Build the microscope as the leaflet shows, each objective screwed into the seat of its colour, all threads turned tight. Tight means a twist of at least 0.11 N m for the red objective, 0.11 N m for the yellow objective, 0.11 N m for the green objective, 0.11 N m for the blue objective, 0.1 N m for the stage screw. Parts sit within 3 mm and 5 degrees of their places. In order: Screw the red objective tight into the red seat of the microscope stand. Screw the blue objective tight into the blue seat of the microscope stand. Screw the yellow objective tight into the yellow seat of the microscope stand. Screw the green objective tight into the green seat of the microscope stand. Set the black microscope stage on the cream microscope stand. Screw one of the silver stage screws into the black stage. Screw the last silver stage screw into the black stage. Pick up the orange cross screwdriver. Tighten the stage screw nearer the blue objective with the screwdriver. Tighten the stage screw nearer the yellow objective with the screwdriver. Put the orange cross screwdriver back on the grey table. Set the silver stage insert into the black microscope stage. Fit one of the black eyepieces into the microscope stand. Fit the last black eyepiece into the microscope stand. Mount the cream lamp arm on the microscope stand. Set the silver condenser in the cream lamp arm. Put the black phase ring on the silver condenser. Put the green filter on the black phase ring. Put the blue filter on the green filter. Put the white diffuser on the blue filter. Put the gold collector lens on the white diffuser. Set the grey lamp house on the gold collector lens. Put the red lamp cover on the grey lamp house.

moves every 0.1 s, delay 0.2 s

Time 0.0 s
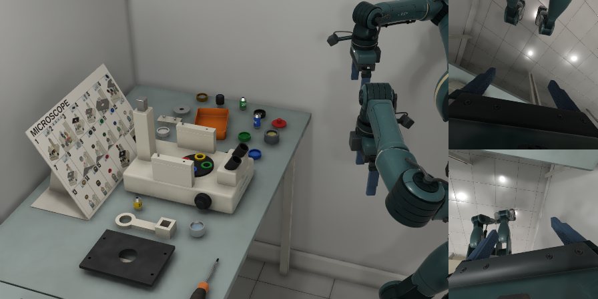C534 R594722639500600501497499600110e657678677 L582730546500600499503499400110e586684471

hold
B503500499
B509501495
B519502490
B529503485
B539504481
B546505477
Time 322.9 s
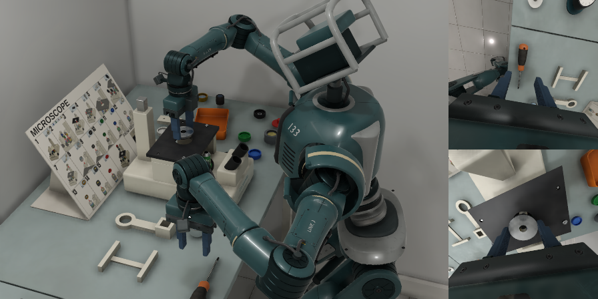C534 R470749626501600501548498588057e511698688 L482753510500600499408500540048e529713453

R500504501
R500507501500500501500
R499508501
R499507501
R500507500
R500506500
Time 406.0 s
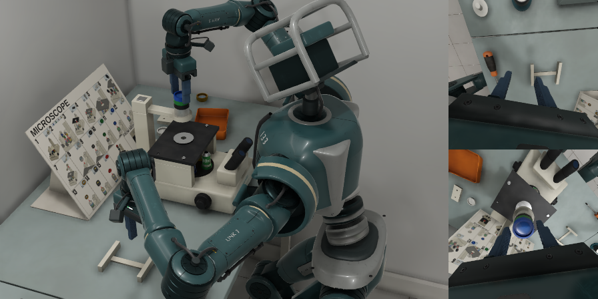C534 R469720627499600502553502415054e524680675 L452753517500600499420500560048e484713450

R500487500499500500512
R500474501499501500500
R499468506500502500500
R497472513501503500500
R493485522500505500500e507493499
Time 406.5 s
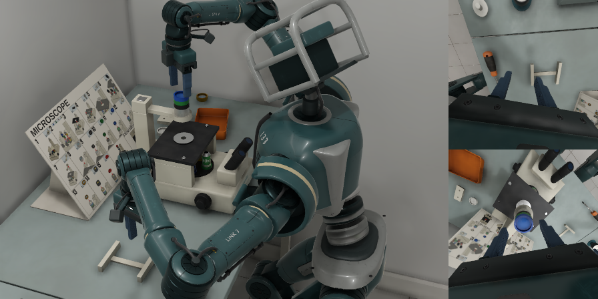C534 R469713627498600501552502414066e525678674 L452753517500600499420500560048e484713450

R490499530500506500500e510495503
R487515538500508500500e509504510
R486527542500510500500
R485535543500511500500
R486538541500512500500
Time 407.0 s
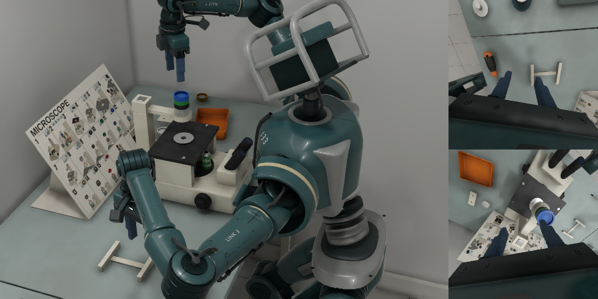C534 R465711642499600501542502409066e528676675 L452753517500600499420500560048e484713450

R487539538500513500500
R488540536500513500500
R487542536500514500500
R488542535500514500500e499516508
R489543533500513500500e497520508
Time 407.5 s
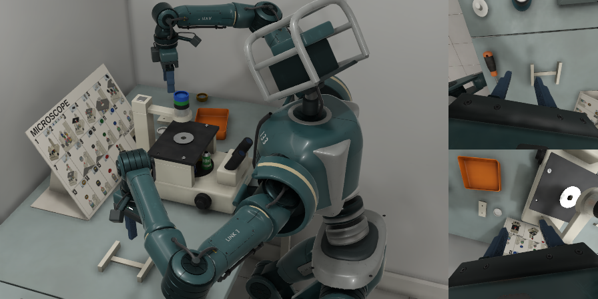C534 R458732663499600501520501402066e529687683 L452753517500600499420500560048e484713450

R489545533500513501500
R489546531500513501500
R489545530500512500500
R490546529500511500500
R490548527500511500500
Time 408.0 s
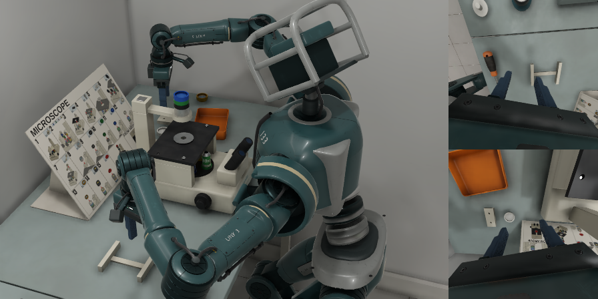C534 R452755680499600501496501400066e527698687 L452753517500600499420500560048e484713450

R492549524500510500500
R493546520501508500500
R495536513501505501500
R497525506500503501500
R499513502
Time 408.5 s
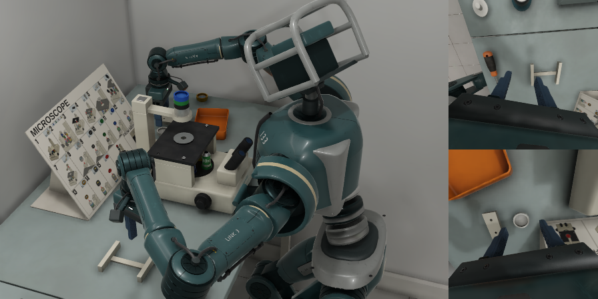C534 R447780693500600501479501402066e521711687 L452753517500600499420500560048e484713450

hold
hold
hold
hold
R500508499501500499500
R501516499
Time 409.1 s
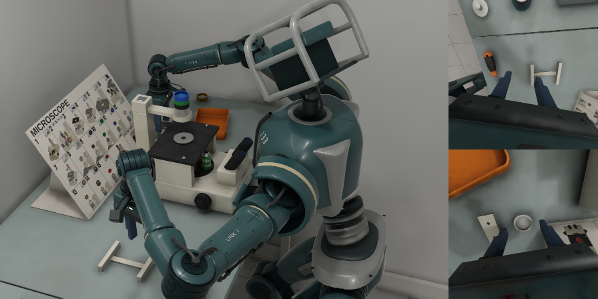C534 R447785694499600501477500403066e520714687 L452753517500600499420500560048e484713450

R501518499501500499500
R500512500
R500506500
hold
hold
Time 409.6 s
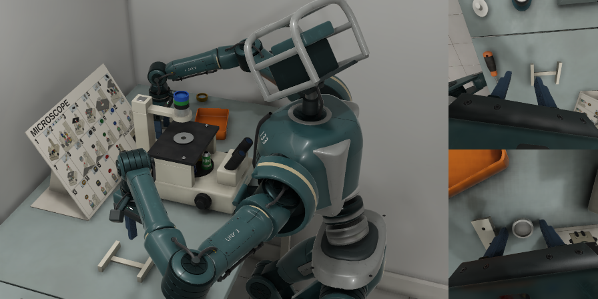C534 R447791693501600502477502403066e519717686 L452753517500600499420500560048e484713450

hold
R500500500500500500460
R500500500500500500460
R500500500500500500460
R500499500500500500460
R500499500500500500460
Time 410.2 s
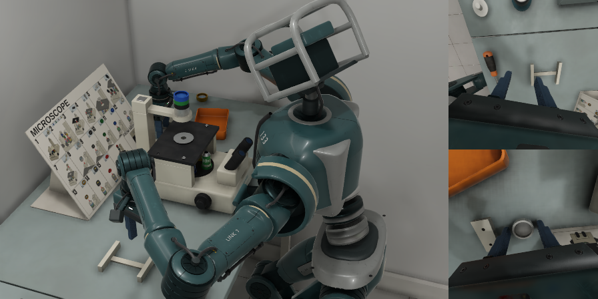C534 R447791694501600502477502403051e519717686 L452753517500600499420500560048e484713450

R500500500500500500490
R500500500500500500490
R500500500500500500490
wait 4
R500487499
R500473498500498500500e502483500
R501460494500495500500e505479501
